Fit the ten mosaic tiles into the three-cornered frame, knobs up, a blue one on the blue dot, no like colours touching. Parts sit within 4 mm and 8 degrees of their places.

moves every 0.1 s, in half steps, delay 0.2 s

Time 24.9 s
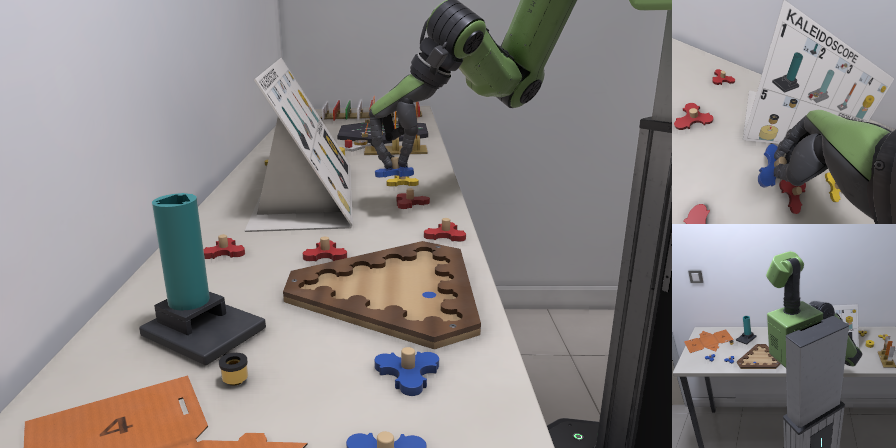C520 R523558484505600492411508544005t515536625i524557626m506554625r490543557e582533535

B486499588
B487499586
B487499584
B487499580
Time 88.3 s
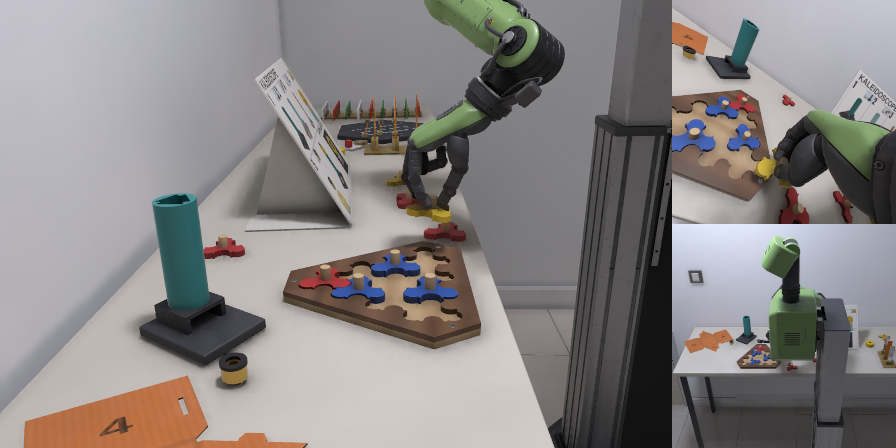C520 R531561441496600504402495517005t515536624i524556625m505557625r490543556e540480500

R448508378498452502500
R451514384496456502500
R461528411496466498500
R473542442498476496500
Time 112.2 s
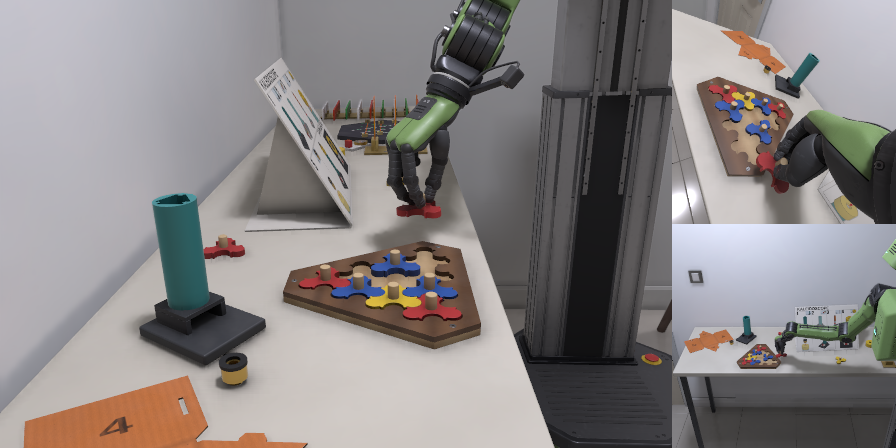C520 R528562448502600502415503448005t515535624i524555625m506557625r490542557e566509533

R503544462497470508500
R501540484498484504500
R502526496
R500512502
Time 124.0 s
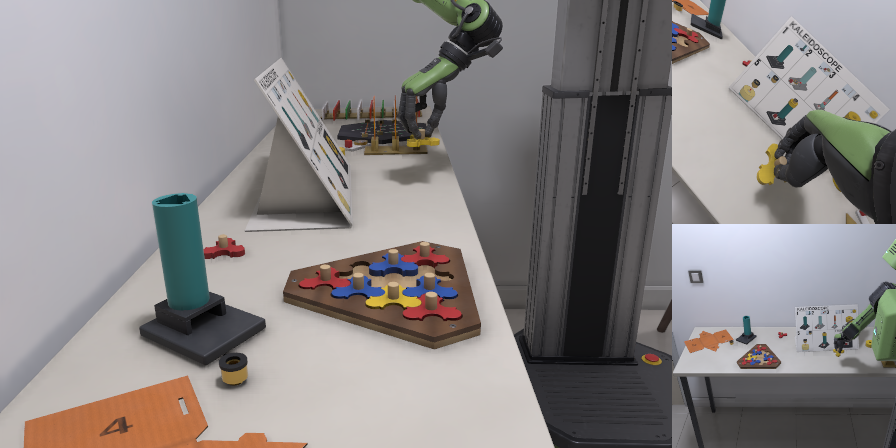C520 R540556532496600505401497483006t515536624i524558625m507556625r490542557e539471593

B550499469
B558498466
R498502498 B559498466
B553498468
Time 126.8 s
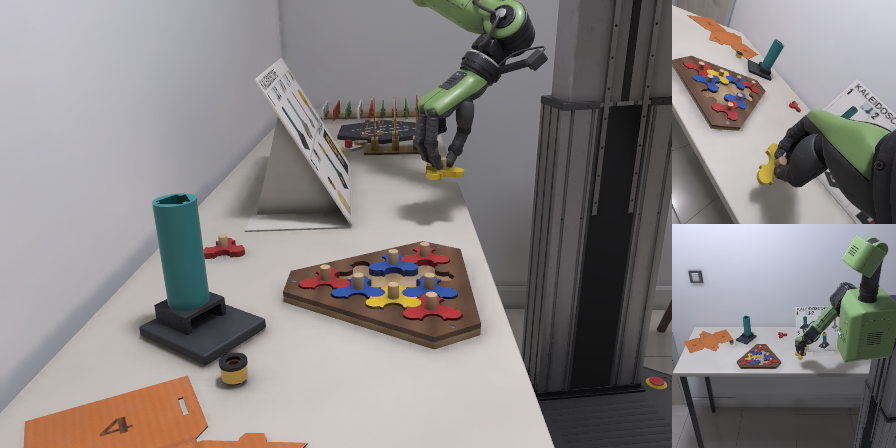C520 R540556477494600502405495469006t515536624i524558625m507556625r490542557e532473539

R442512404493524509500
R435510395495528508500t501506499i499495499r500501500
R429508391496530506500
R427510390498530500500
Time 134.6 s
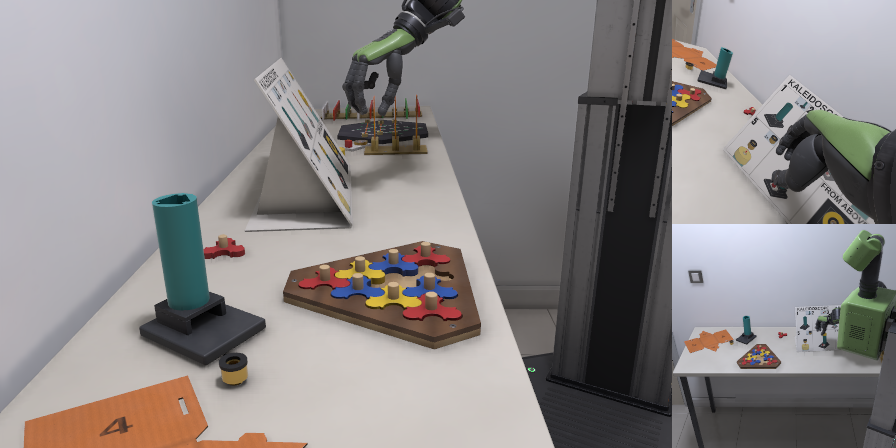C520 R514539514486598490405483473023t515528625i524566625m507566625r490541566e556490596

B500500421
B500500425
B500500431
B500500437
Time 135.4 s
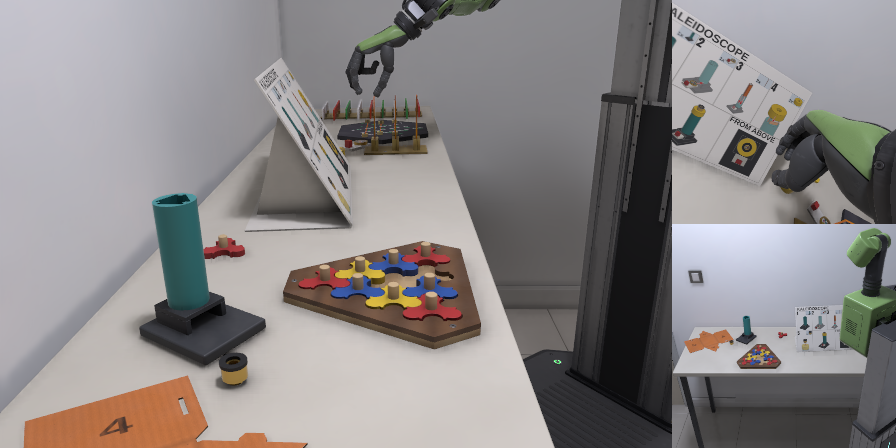C520 R517539569483598497402483514023t515528625i524566625m507566625r490541566e589490628

B500500474
R500500498 B500500483
R498500496 B499500492
hold
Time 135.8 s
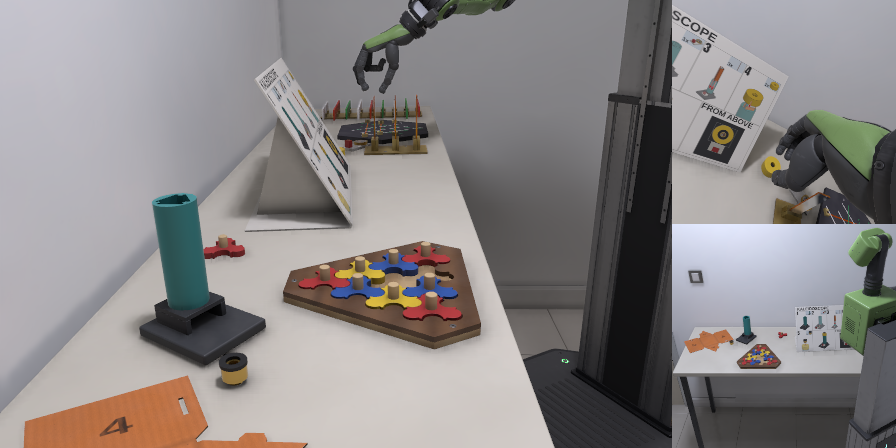C520 R520539581483598499404483523023t515528625i524566625m507566625r490541566e599490633

hold
hold
R492504505500504500500
R481510514502508500500
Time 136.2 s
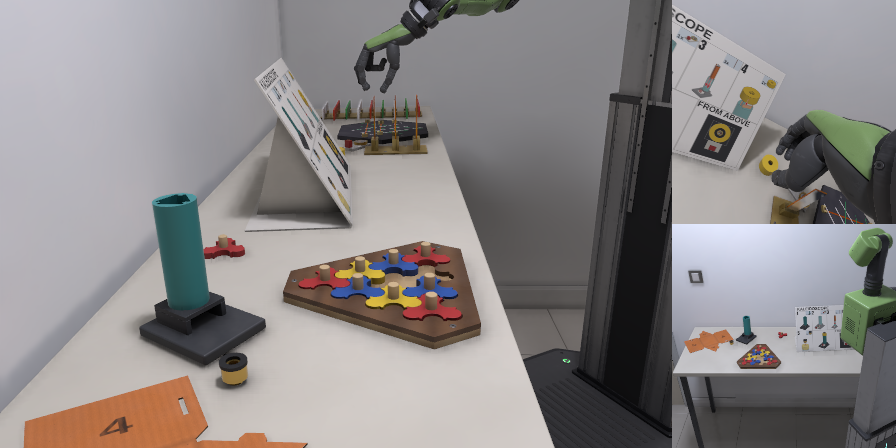C520 R521540582483598499404483524023t515528625i524566625m507566625r490541566e601491634

R466518525504514500500
R451524536504520498500
R432532550504528498500
R421536561504532496500
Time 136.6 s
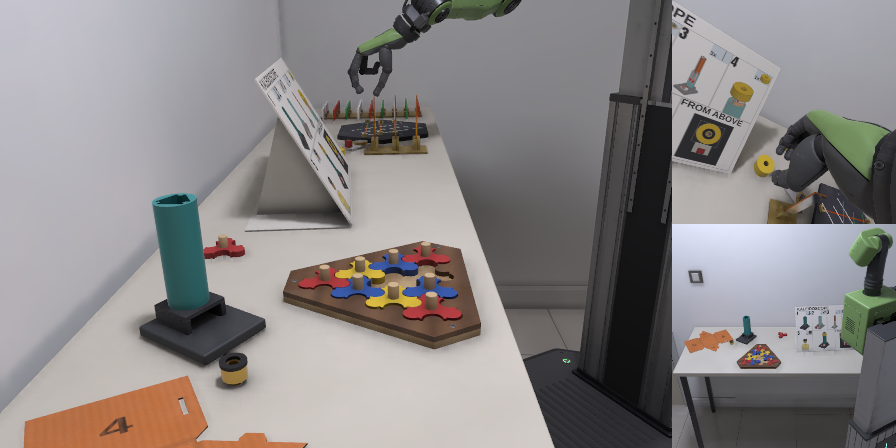C520 R516542586483599502406484530023t515528625i524566625m507566625r490541566e600494631

R413540571504534496500
R414542577504536494500
R415544585502536494500
R419544587500536494500
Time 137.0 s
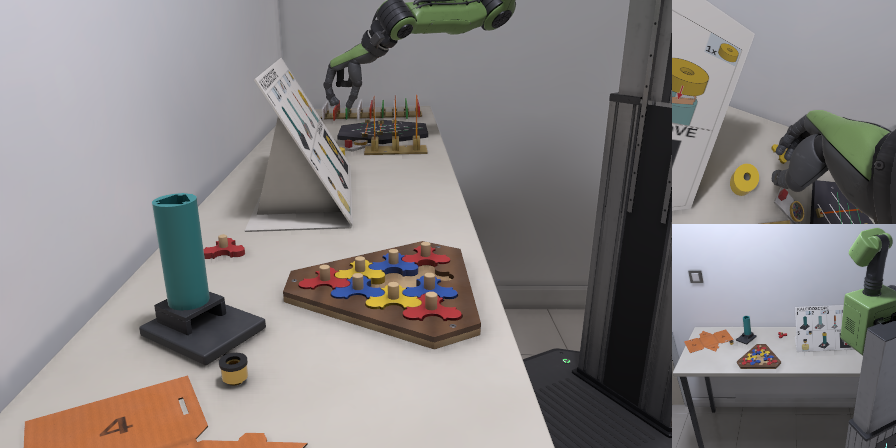C520 R500551599488599507415486550023t515528625i524566625m507566625r490541566e593501622

R425540584498534494500
R434534576495532492500
R449524560496526494500
R465516543496520496500
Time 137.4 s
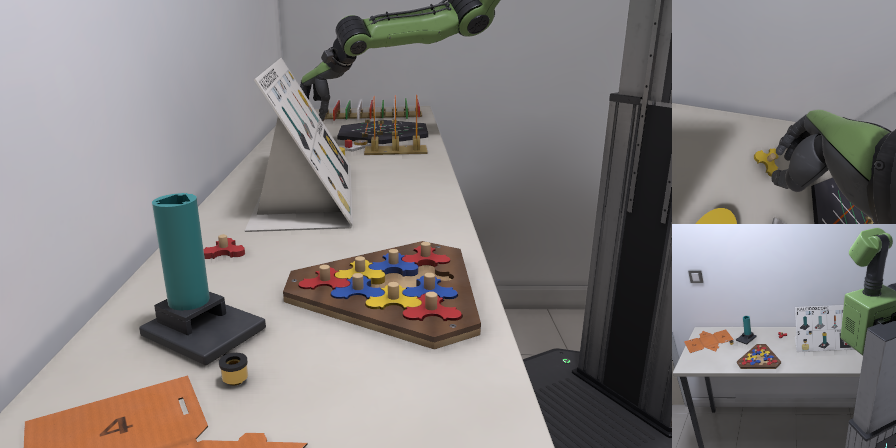C520 R484560615496600508429491570023t515528625i524566625m507566625r490541566e578503611

R482508528496512498500
R491502515498506500500
R498500506500502500500
R500498504
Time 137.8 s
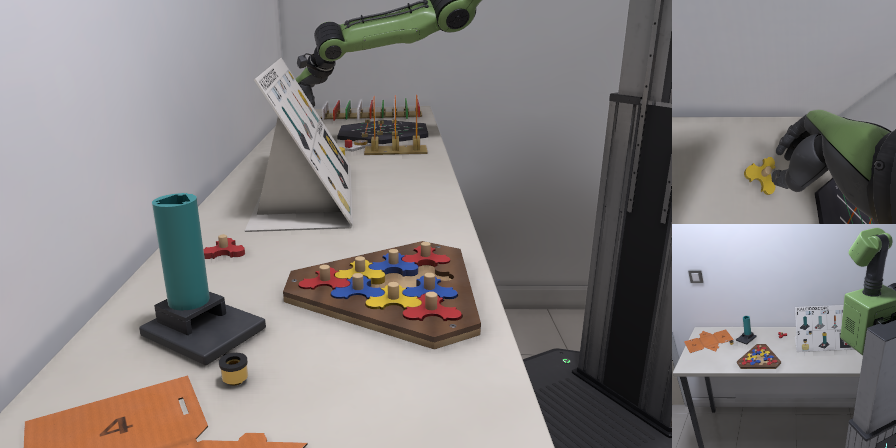C520 R477564622500600504439496579023t515528625i524566625m507566625r490541566e566500604

hold
hold
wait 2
R500508500t500503500i499497500m500496500
R500518500498498500500t500505499i499497499m500498499
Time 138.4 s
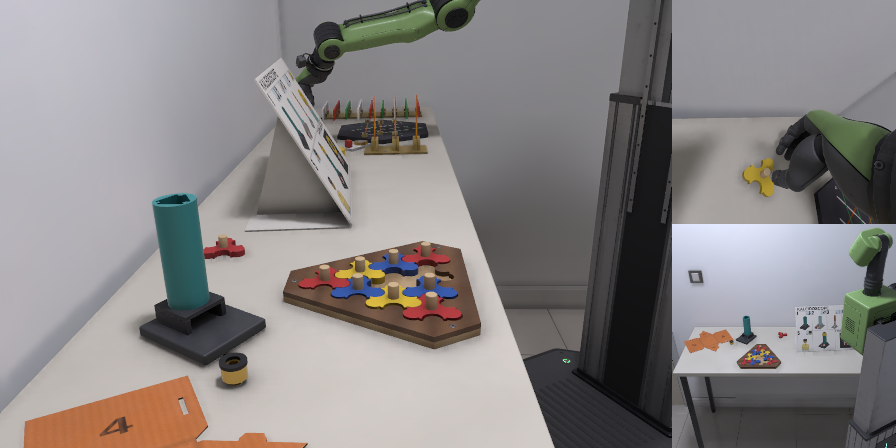C520 R477564623500600504439496579023t515528625i524566625m507566625r490541566e565499604

R498532498498494500500t500503500i500497500m500497500
R498540500496492500500t500504499m500499499
R498542500496492498500t500499500m500499500
R500538500496494498500t500499500
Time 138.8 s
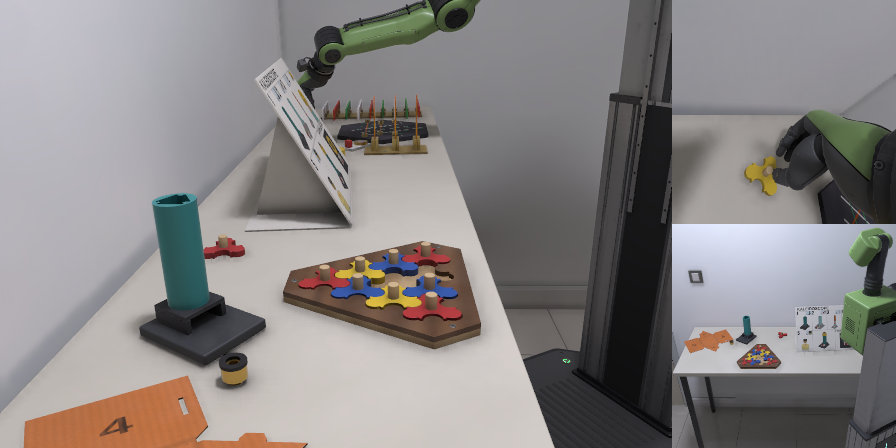C520 R477567623499600503437497578017t515532624i523563625m507564625r490541566e565500602

R500528500498494500500
R502520500
R502512500
R500506500500498500500
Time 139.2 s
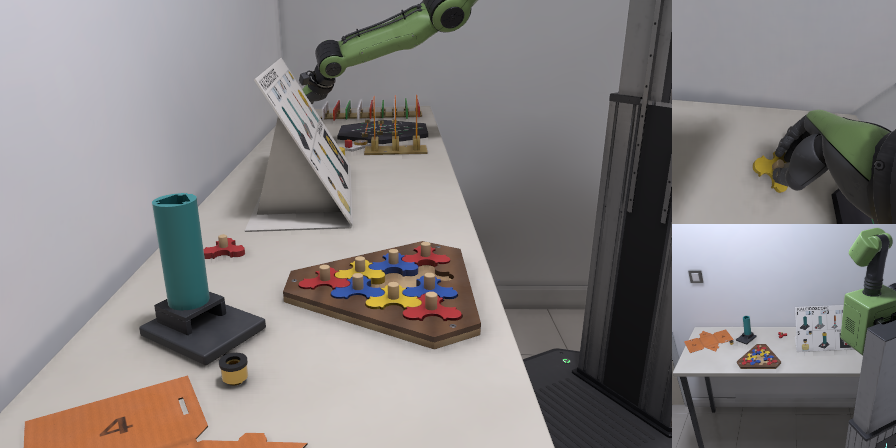C520 R476575623500600501434499575016t515531624i524562626m507563625r490541566e562500599

R500502500
R500500498500500500500
Rt500503501i500495500m500497501
R500500500t500504500m500496500
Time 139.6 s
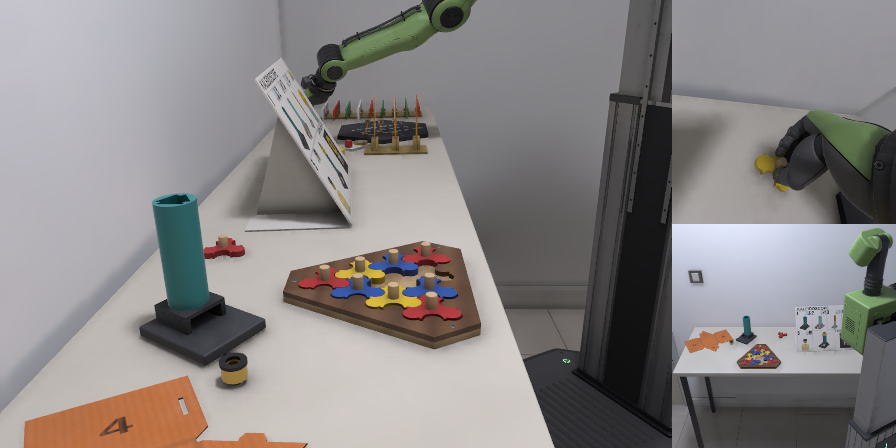C520 R477577623500600501432499574016t515531624i524562626m507563625r490541566e562500598

Rt500505500i500494500m500495500
Rt500506500i500494500m500495500
Rt500503500i500494500m500495500
Rt500502499i499498499m500499499
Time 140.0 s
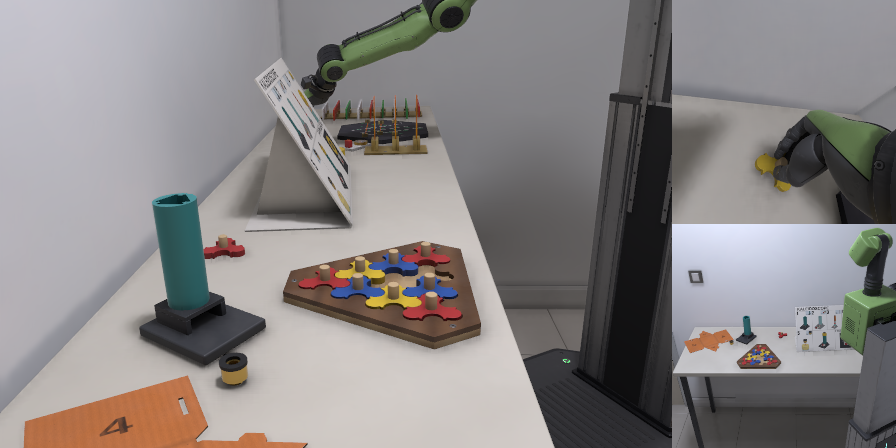C520 R477577623500600500433500574008t515535625i524557626m507558625r490541566e562500598

Rt501507497i498497498m499498498r500500498
Rt501510496m499498498r500500497
R500498500i499496498m500496498
R500494500t501508498m500496499r500500497
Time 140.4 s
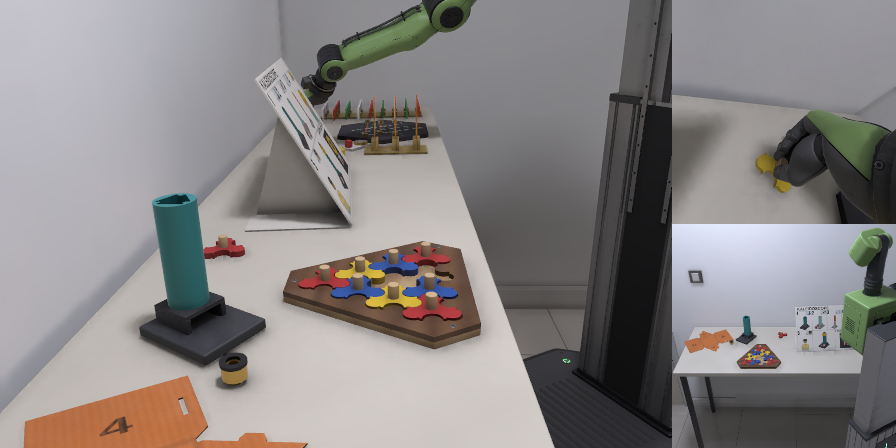C520 R477577623500600500433500574006t515536624i524556626m506557625r490541565e562500598

R498486500500502500500i499495498r500500497
R498474500502506500500i499495499
R498462500502508500500r500500497
R500454500504508500500
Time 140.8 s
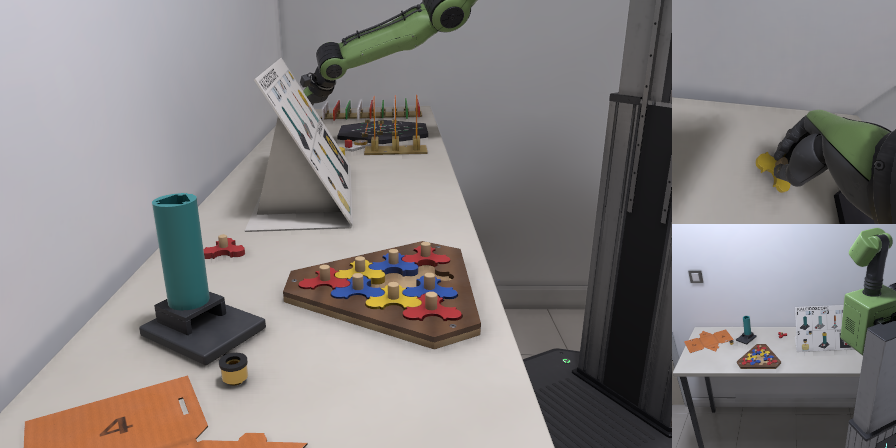C520 R476575623500600501434499575005t515536624i524556625m506557625r490541561e562500599

R502452500504508502500
R502460498504506502500t500508498m500496498r500501498
R504474498502504500500
R502486498
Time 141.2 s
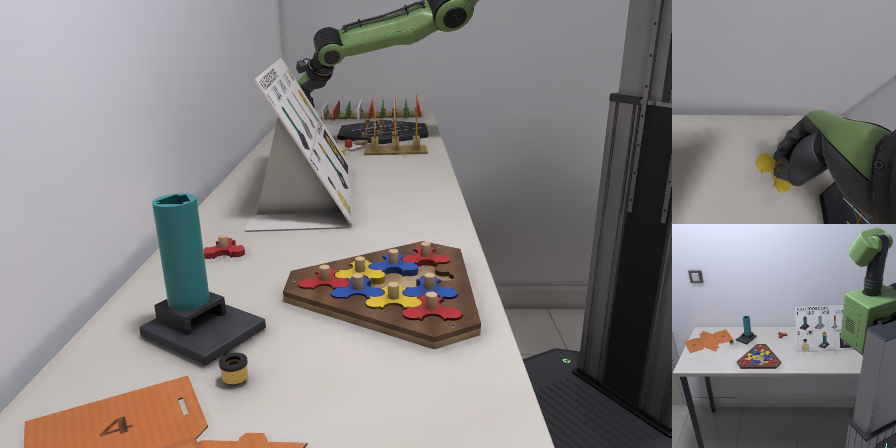C520 R476566623499600504438497578005t515536624i524555626m506557625r490541559e564499602

Rr499501499
hold
hold
R504496496500498500500
R511492487502494502500
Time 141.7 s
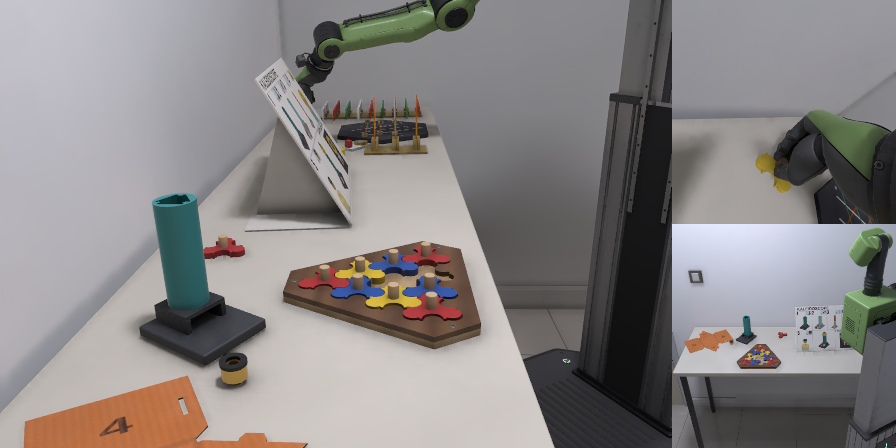C520 R477564623500600504439496579005t515536625i524555626m506557625r489542557e565499604

R522486476504488504500
R535480461506482505500
R551470442506474505500
R566462424504470506500
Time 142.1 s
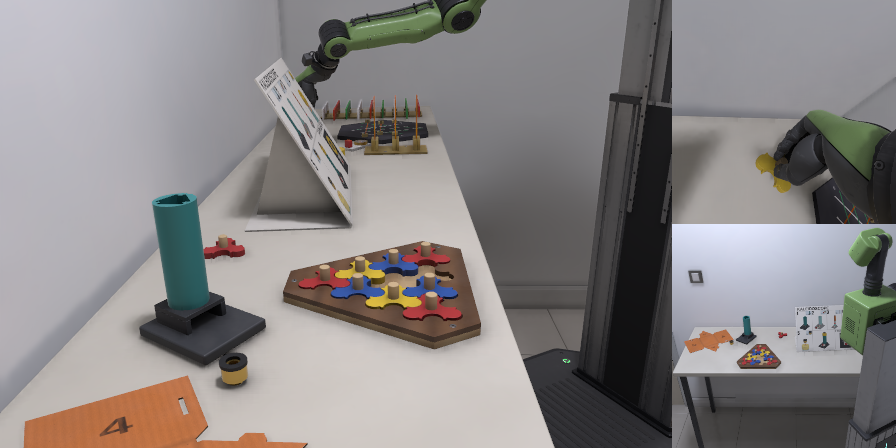C520 R480562620497600507435493575005t515536625i524555626m506557625r489542557e569501606

R577456412503466508500
R585454407500464506500
R591454406498462506500
R595454412497460508500
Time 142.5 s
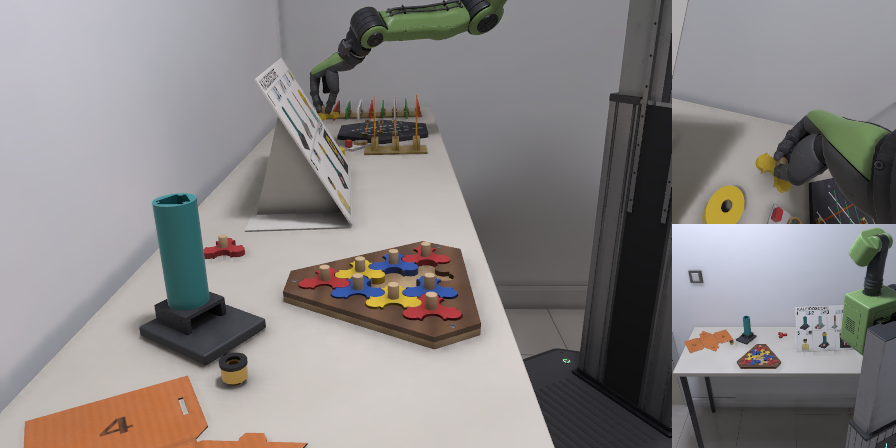C520 R493553604490599509420487559005t515536625i524555626m506557625r489542557e584503616

R596456420495460506500
R593458430494462504500
R568470450496470502500
R544484470496480500500
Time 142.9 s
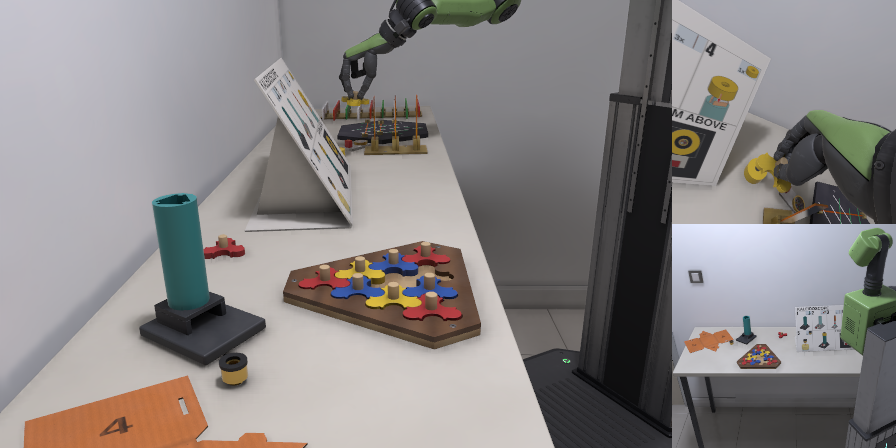C520 R512543587484599503408484535005t515536625i524555626m506557625r489542557e597498627

R519496484
hold
hold
R502500500
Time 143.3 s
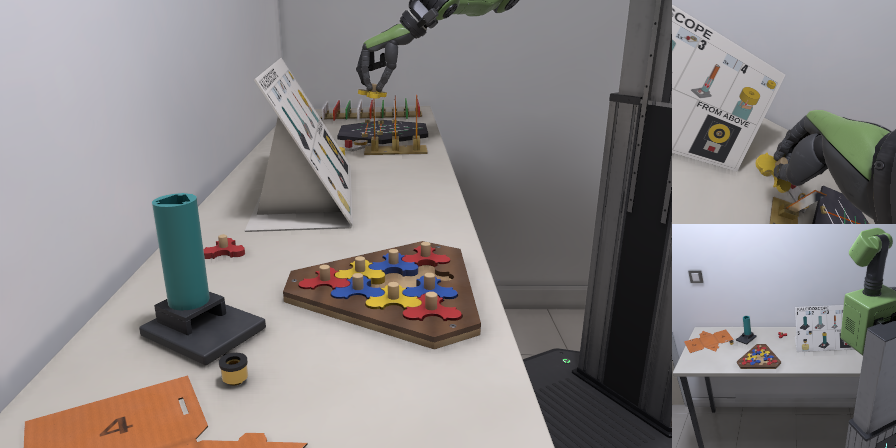C520 R520539582483598499404483524005t515536625i524555626m506557625r489542557e601491633

hold
hold
hold
B500500504
B500500513
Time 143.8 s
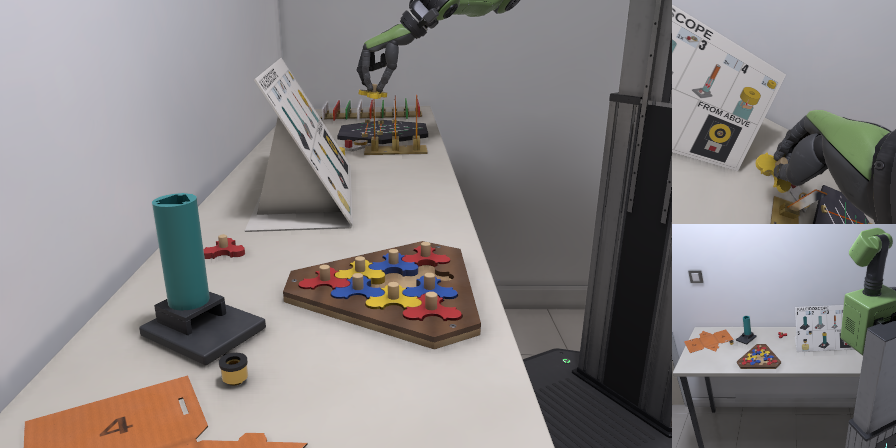C520 R520539582483599499404484524005t515536625i524555626m506557625r489542557e601492633

B500500524
R498500496 B500500534
B500500543
B500500551
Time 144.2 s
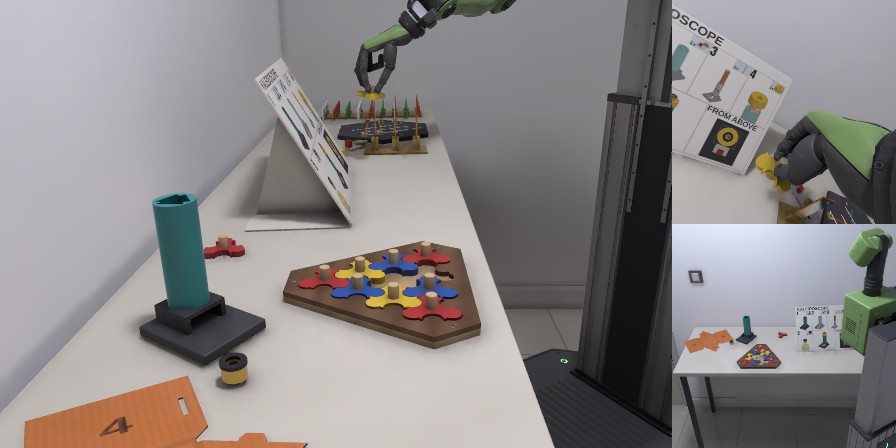C520 R519539576483599498403484520005t515536625i524555626m506557625r489542557e598492632

B500500558
R502500498500498500500 B500500566
B500500572
R500500498 B500500577
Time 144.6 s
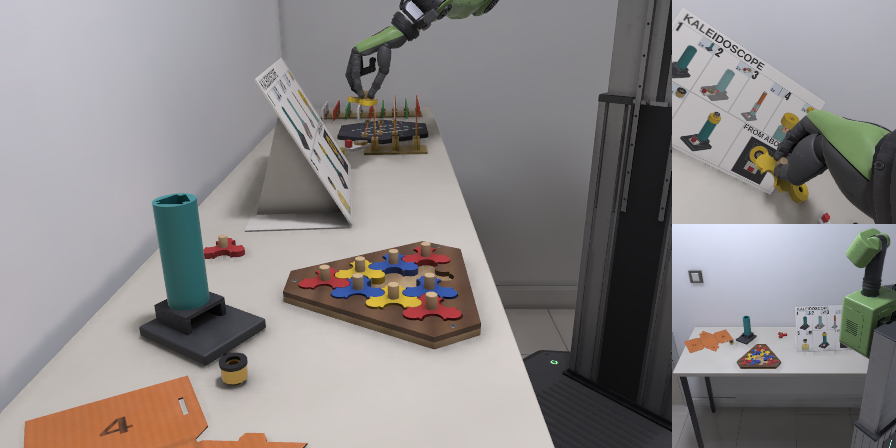C520 R514539556483599496401484505005t515536625i524555626m506557625r489542557e585492623

B500500580
B500500583
B500500585
B500500585
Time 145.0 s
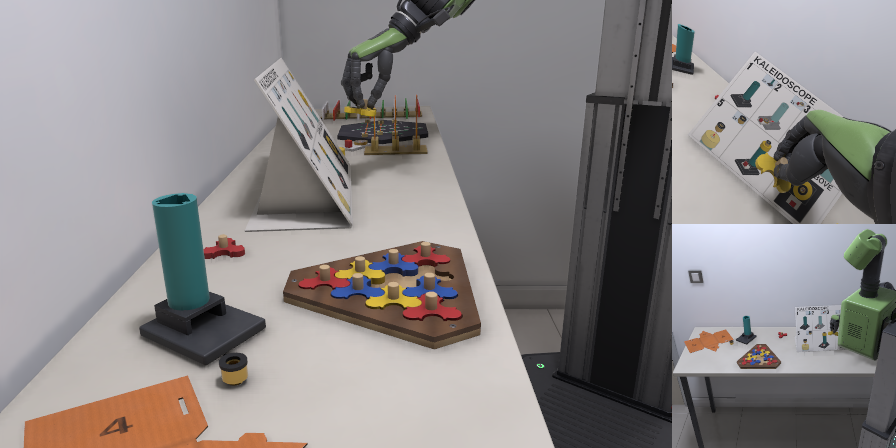C520 R513540525485598492403483482005t515536625i524555626m506557625r489542557e568492608

B500500585
B500500582
B500500580
B500500575
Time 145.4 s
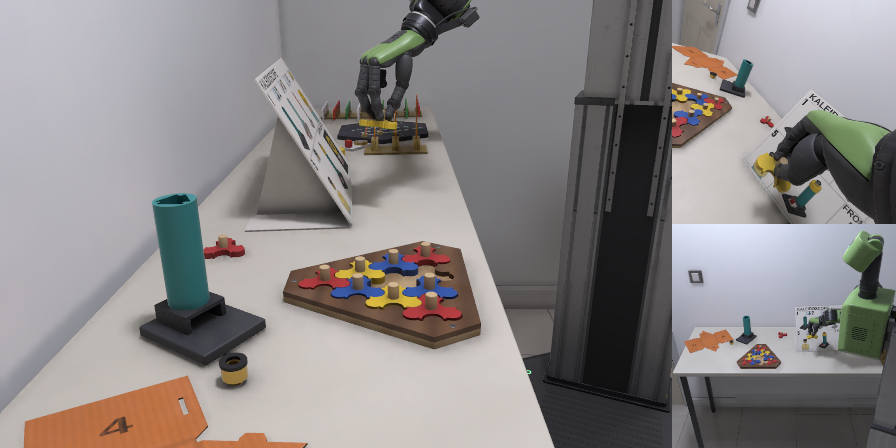C520 R520540493487599489410483459005t515536625i524555626m506557625r489542557e553492586

B500500570
B500500564
B500500556
B500500548
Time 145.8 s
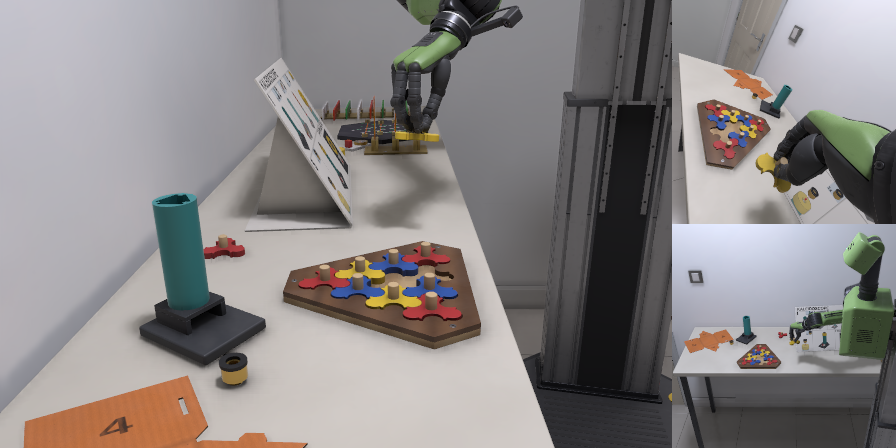C520 R532540467490599486421483441005t515536625i524555626m506557625r489542557e544492565

B500500539
R500498502 B500500530
R498498502 B500500520
R498500502 B500500511
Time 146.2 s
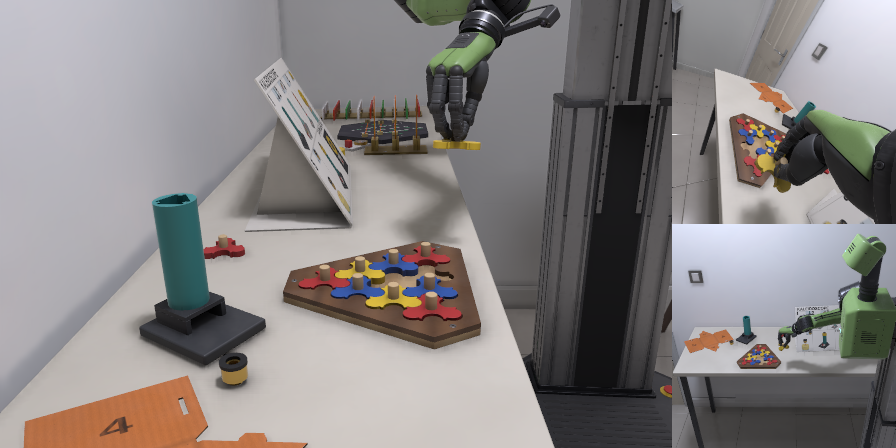C520 R542540452492599485430483431005t515536625i524555626m506557625r489542557e541492549

R498500502
hold
hold
hold
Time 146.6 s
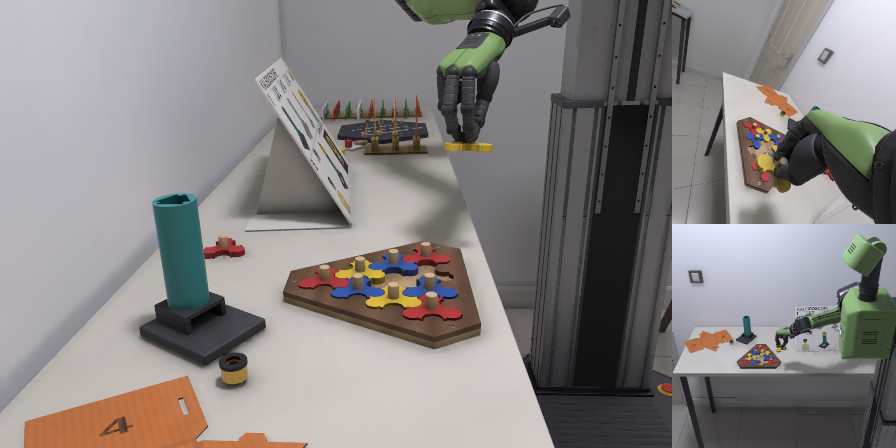C520 R544540449492598485432483429005t515536625i524555626m506557625r489542557e540492545

R495506492500502500500
R489516483500504500500
R479530468502506500500
R470544452504510498500
R459556435506512498500
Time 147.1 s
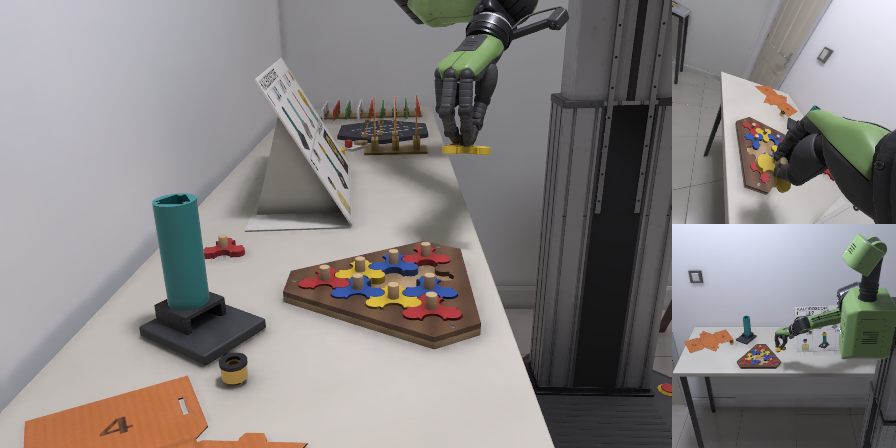C520 R543541448492599485431483430005t515536625i524555626m506557625r489542557e542494544

R452564422508512497500
R447570418510510497500
R449572420512508495500
R463572441510504495500
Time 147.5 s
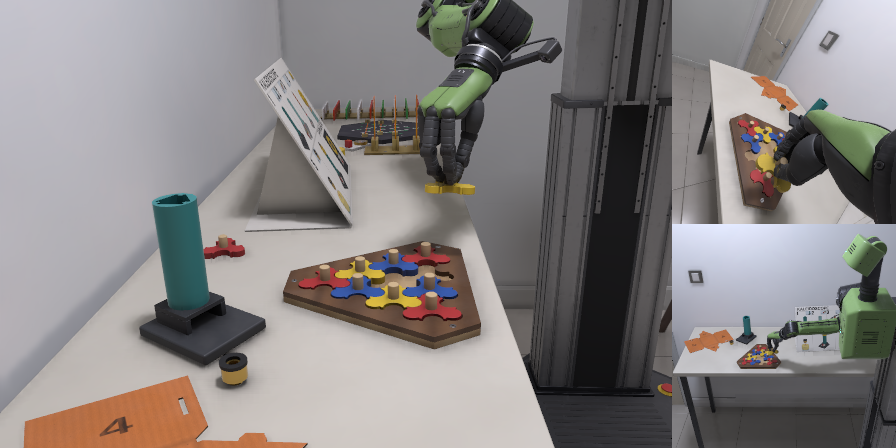C520 R535552436493599490425488435005t515536625i524555626m506557625r489542557e553507532

R477564466506498496500
R487546491
R494526500500498500500
hold
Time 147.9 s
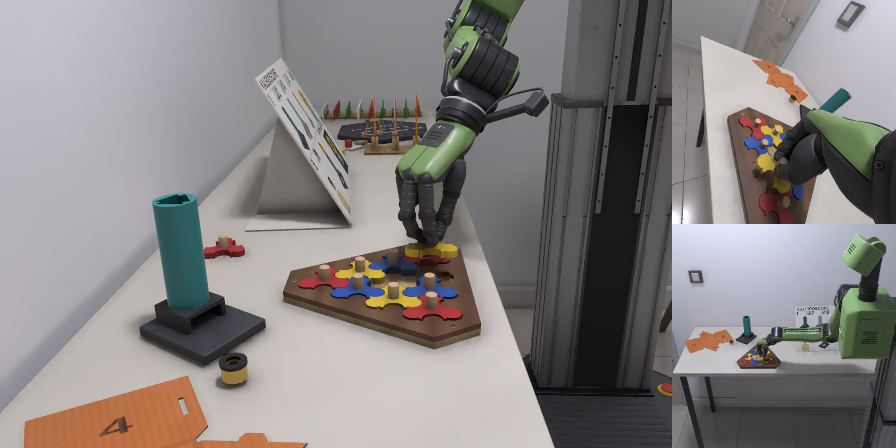C520 R528568423497600497423495436005t515536625i524555626m506557625r489542557e561512514

hold
R498500500t499508497
hold
R500500502
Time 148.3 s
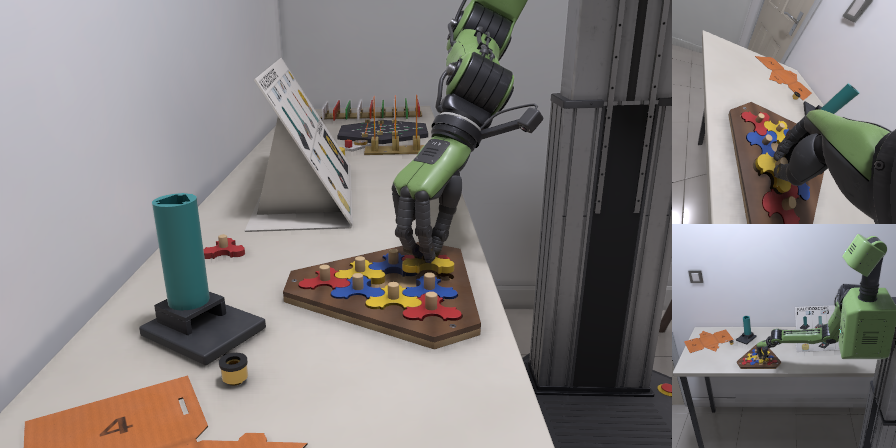C520 R528571423497600497424496435005t515536625i524555626m506557625r489542557e561513513

hold
hold
hold
R500500500500502498500
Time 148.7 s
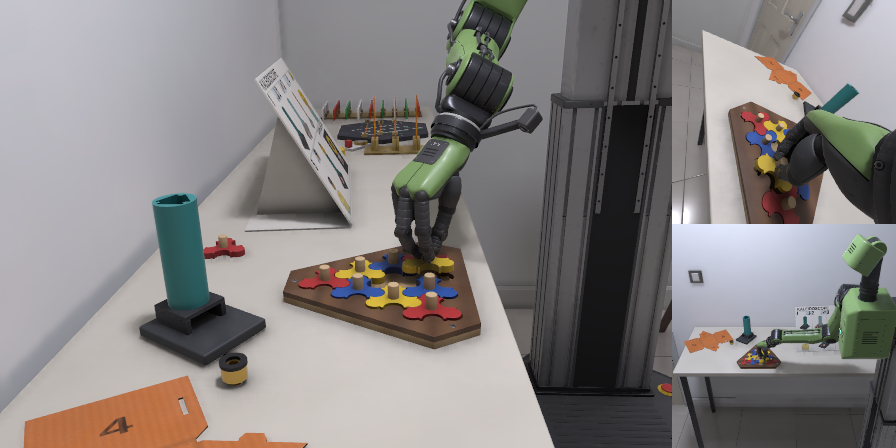C520 R527571424497600497424496435005t514536624i524555626m506557625r489542557e561513514

R500502500498506496500
R500504498498506496500
R502504498500504498500
R502506500
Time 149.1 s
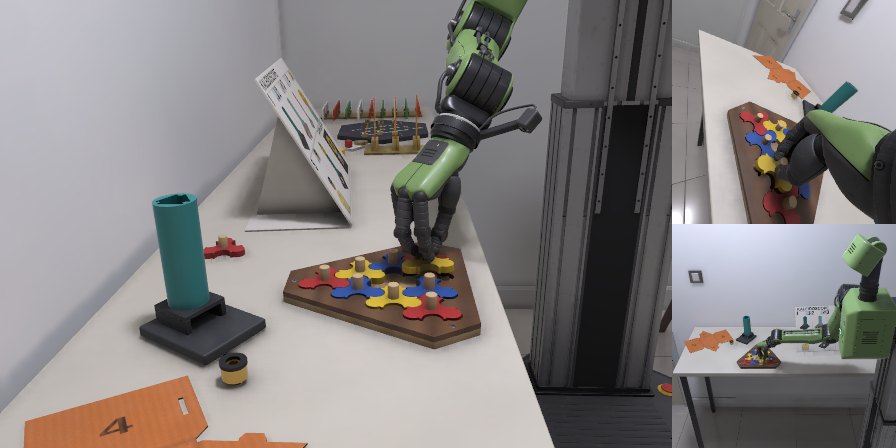C520 R527572424498600496422496437005t514536624i524555626m506557625r489542557e561513513

R500508500500502498500
R500510500t501508498i499497499
R500508500
R500508500
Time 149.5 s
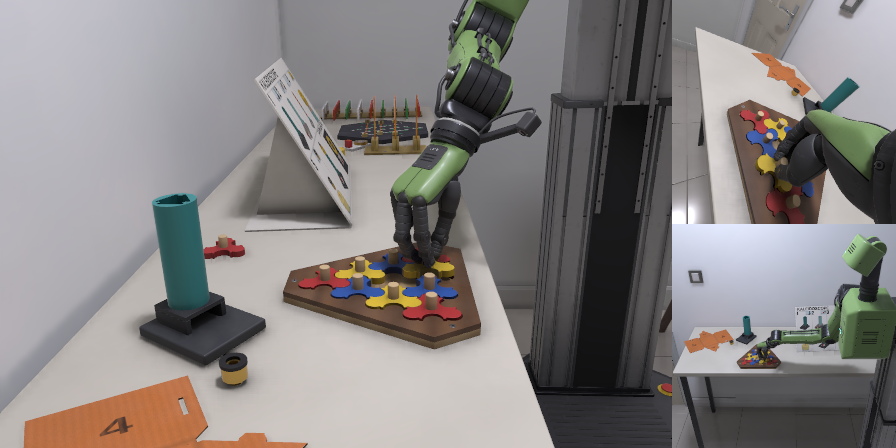C520 R528573423500600496421497439005t514536624i524555626m506557625r489542557e562513513

R498508500
R500506500
R500502500500500500500
hold
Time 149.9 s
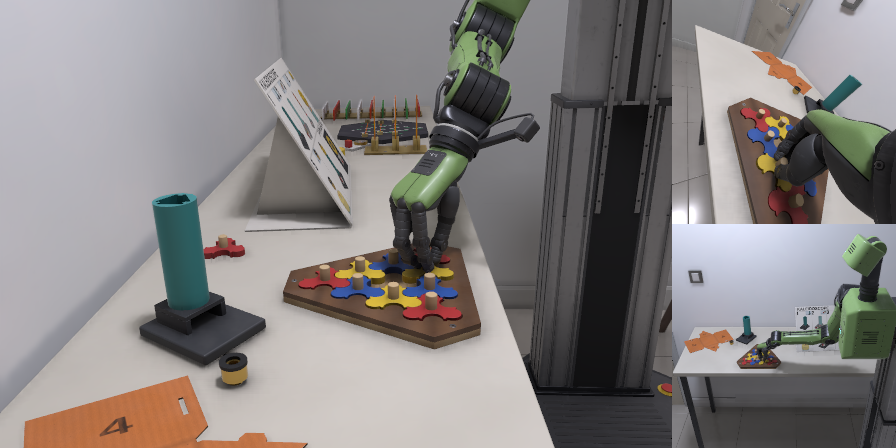C520 R527575423500600496421498438005t514536624i524555626m506557625r489542557e562513512

R500500500
hold
hold
Rt501506499m500497499
Rt501504499i500498499m500498499r500500501
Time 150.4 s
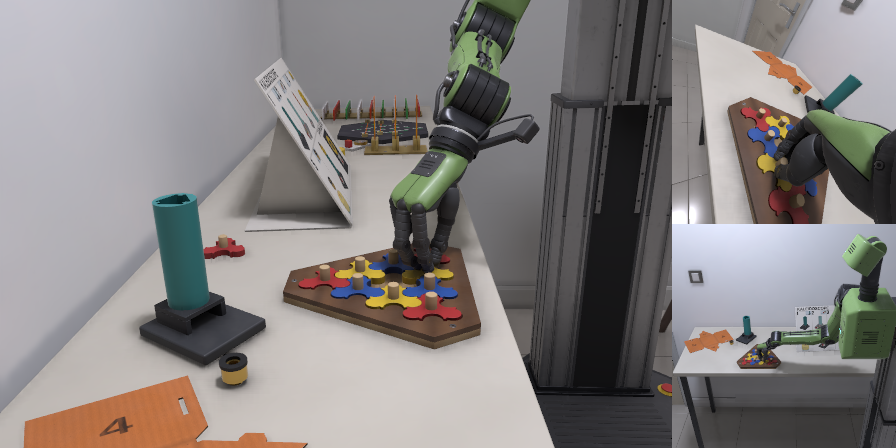C520 R527575423500600496421498438005t514536624i524555626m506557625r489542557e562513512

Rt500501500i500499500m500499500r500500501
Rt500499500i500501500m500501500r500500499
Rt500498500i499502500m500502500r500500499
Rt500497500i500503500m500504500
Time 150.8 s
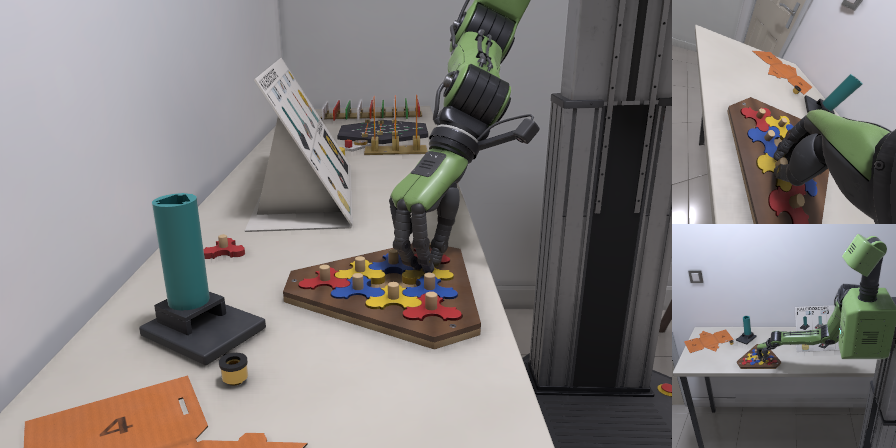C520 R527575423500600496421498438006t515535625i524556626m506558626r489542557e562513512

Ri500503500
Ri500503500m500501500r500500501
Rt500500499i500503500r500499505
R500498500t500498500i500504500m500502500r501498506
R500488500t501496500i500506500m500505500r501498507
